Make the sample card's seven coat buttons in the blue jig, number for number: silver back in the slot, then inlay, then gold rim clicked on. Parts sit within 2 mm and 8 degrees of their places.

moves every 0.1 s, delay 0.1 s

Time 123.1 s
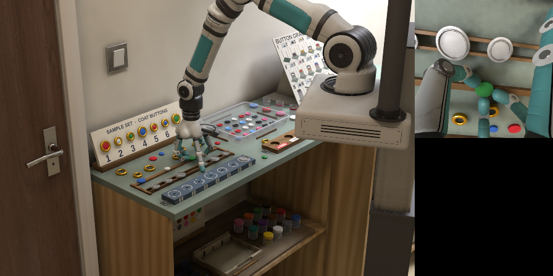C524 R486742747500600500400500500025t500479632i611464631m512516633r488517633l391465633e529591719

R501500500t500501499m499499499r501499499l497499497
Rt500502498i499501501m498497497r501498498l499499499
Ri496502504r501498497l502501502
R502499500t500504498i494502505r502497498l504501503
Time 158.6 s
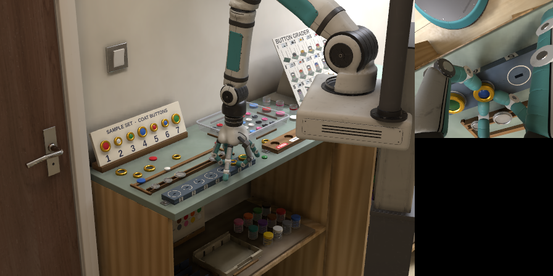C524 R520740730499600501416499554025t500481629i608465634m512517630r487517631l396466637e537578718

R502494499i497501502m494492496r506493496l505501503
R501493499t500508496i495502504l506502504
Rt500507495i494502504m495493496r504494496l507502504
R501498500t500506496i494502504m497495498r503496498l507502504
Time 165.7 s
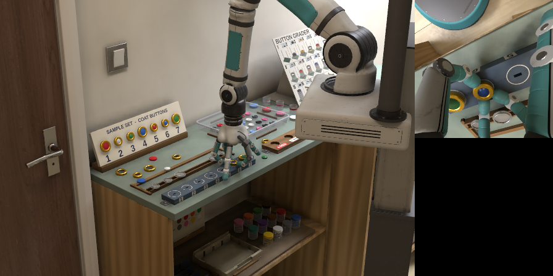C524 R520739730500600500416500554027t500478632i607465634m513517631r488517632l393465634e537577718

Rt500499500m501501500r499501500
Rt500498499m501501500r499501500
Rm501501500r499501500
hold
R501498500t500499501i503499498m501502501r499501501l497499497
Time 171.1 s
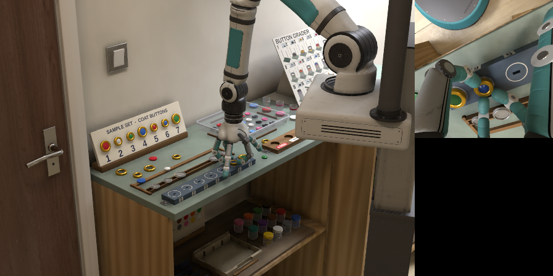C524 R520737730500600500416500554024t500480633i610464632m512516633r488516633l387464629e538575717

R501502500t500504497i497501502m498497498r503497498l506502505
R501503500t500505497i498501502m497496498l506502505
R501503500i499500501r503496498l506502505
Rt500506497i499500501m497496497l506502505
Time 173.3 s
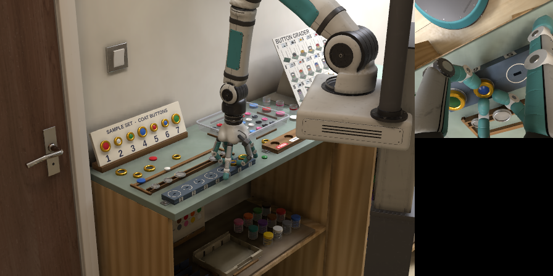C524 R520739730500600501416499554025t500479631i601467639m513516630r488516631l406470643e537577718

R501504499t500504498i503499498m498497498r502497498l499500500
R502497499t500499500m500500501r500500501l499500500
R502497499m500501500r500501500
R501497500t500498500m501501500r499501500
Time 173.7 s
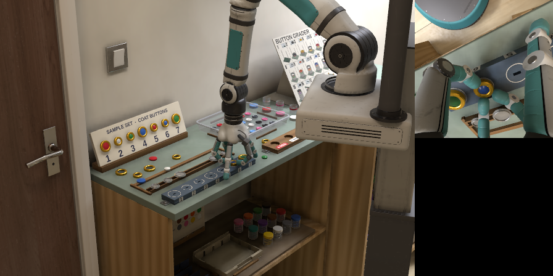C524 R520738730500600500416500554025t500479631i598468642m513516631r488516631l405470643e538576717

Rt500498500m501502500r499502500
R501498500t500498500i505499497m502502500r498503500l495498497
R501494502500502500500t500498501i509497493m502503501r498503501l490496493
R499490506500506500500t500498501i509497493l490496493
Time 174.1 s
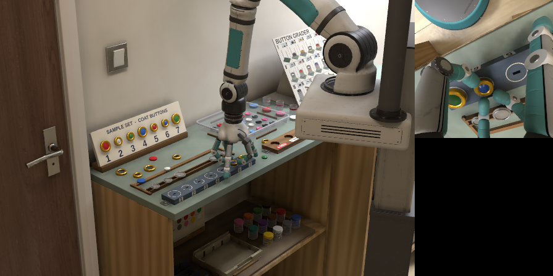C524 R520737730500600500416500554029t500477631i601467640m514518631r487518631l404469642e538575717

R496491519500518500500t500498501m501502501l491497493
R492495534500531501500t500499501i505499496r499501501l491497493
R489498545500541500500i504499496l493498494
R489500548500544500500
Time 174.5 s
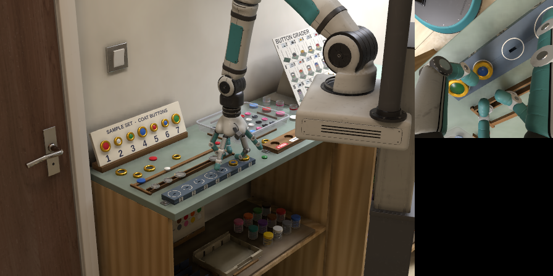C524 R518734738500600500433500574034t500475632i609465633m515520632r486520632l393465634e541574720

R492502538500534500500i502499497l497499497
R495503523500521500500i502499498
R498506509501510500500
R500508502
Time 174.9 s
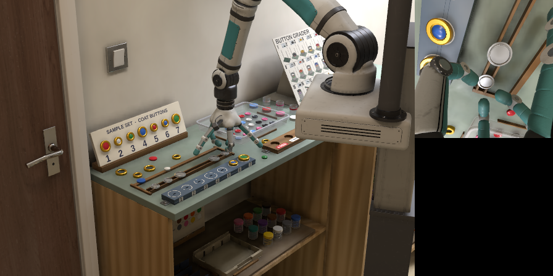C524 R514735753500600499474501597035t500475633i612464630m515520632r485520632l388464630e543579726

hold
R501501499
hold
hold
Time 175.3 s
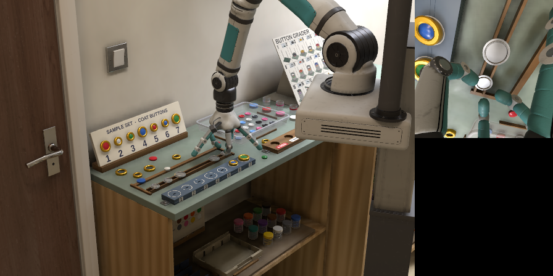C524 R514737755500600500479500598035t500475633i613463629m515520632r485520632l387463629e542581727

R500503499
R500507499t500501500m499499501r501499500
R500509499t500502499i499500501m499499500r501499499l501500501
R501508499t500501500r501499500l500500501
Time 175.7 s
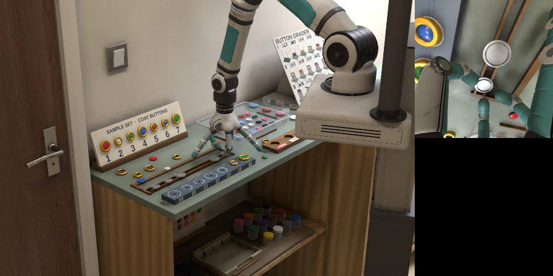C524 R514738755500600500479500598035t500475633i613463629m515520632r485520632l387463629e541582727

Rt500504500m498497500r502497500
Rt500504500m497496500r502497500
Rt500504500r502497500
Ri501500499m497496500r502497500
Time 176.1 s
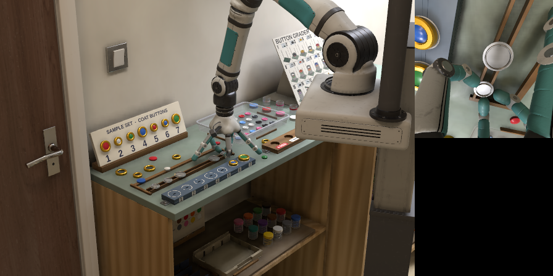C524 R514741755500600501479499598029t500478632i612463630m514518632r487518632l388463630e540583728

R500500500t500499500r502497501
Rt500501499m499499499r501500500
Rt500504498i497501503m499499498r501499499l501500501
R501500499t500505497i494502505m499499498l504501503
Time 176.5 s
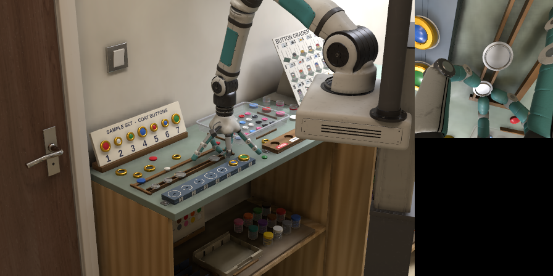C524 R514741755500600501479499598024t500478633i613463629m511515633r488516632l388464630e540583728

R501495498499498501500i494502505r502499499l505502505
R500487496499495501500t500504498i494502505m499498499l505502504
R500475489500486500500i494502505m498497498r502497497l506502505
R500466480500474500500i494502505r502497498l506502505
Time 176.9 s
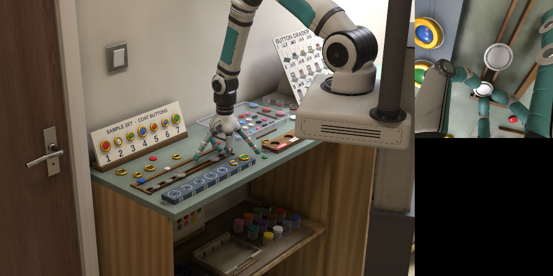C524 R513740754500600500477500597024t500480632i607465634m512516632r488517632l393465634e541581727

R499466472500463500500t500502498i494502504r501497498l506502504
R498473466500455500500t500503498i495502503l502501501
R497484463500452500500i496501503r502497498l501500500
R497495463500451500500t500504498i494502503l504501502
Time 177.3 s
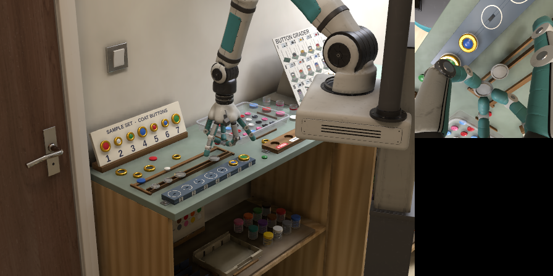C524 R513726743500600500431500572024t500480632i599468640m511516632r488516632l400468640e544569717

R498506463500451500500l507502504
R498514465500453500500i497501502
R499521471500460500500i495502502l506502503
R499525478500470500500
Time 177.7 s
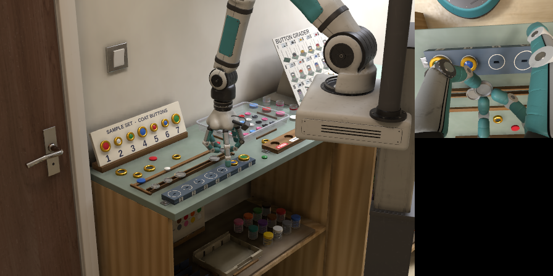C524 R511726729500600500401500517024t500480633i594470643m512516632r488516632l404469642e540568709

R500520487500483500500i497501501l504502502
R501513495500493500500i499500501
Rt500503498m498498499
R501501500i502499499m499498499l498499499
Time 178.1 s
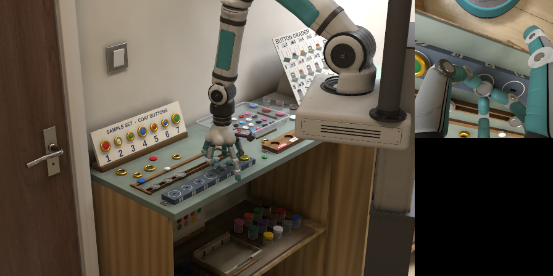C524 R511736721500600500402500479024t500480633i590471645m512516632r488516632l410471645e533574708

Ri504499498l496498498
Ri505498497l495498497
Ri504499498
R501501500
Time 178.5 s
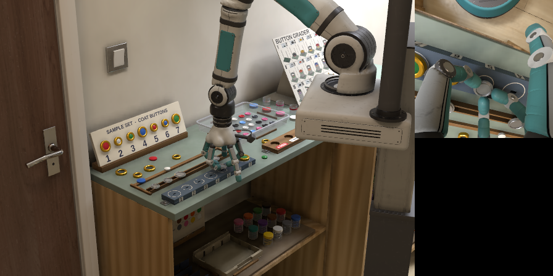C524 R511736720500600500402500479024t500480633i593470643m512516632r488516632l407470643e533575708

R501503500i502499499l498499499
R500504500
R500504500
R501504500
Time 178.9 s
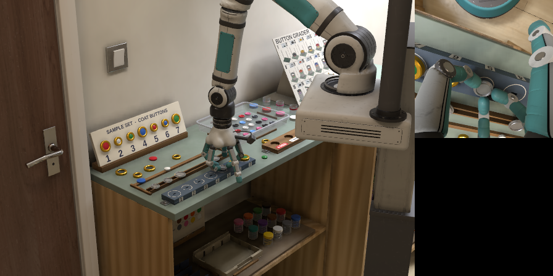C524 R511738720500600500402500479024t500480633i596469642m512516632r488516632l404469641e532576709

R501504500
R501503500
hold
Rm498498499
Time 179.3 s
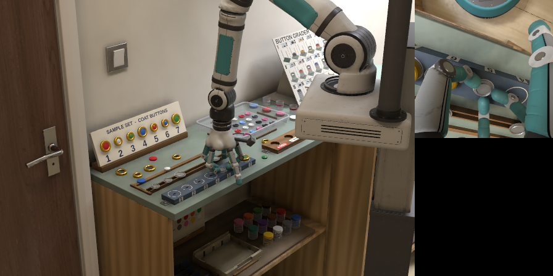C524 R511739720500600500402500479024t500480633i596469642m512516633r488516632l404468641e531577709

Ri499501501l502501501
R501500500i498501501
Rt500501500i499500500m499499500r500499500l501500500
R501499500t500499500i501499499m500501500r500501500l499499499
Rm501501500
R501498500t500498500r499501500
R501494502499501501500t500497500i507498496m502503500r498503500l493498496
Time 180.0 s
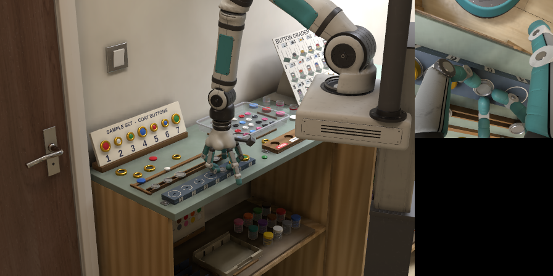C524 R510739720500600500402500479025t500479633i596468642m512516633r488517632l404468641e531577709

R499487506499502501500i510497493r498502500l489497493
R492478518497508502500i512497491l488497492
R484473531495514503500t500502500i512497491m499499500r501499501l489497491
R478478544492519505500t500502499i508498494m499499499r501499500l493498494
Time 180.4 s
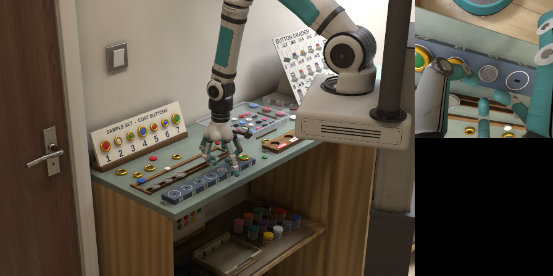C524 R509734724498600498401498484031t500476633i605466636m514519633r486519632l395466635e535574710

R473487553491523506500t500504498i500500501m498497498r502498498l500500501
R471495558489525505500t500501500i501499499m499500500r500499500l498499498
R471499556489524504500t500501499i500499500m499499499r501498499l500500501
R476502546491520503500t500500501i502499498m500500501r500500501l498499498
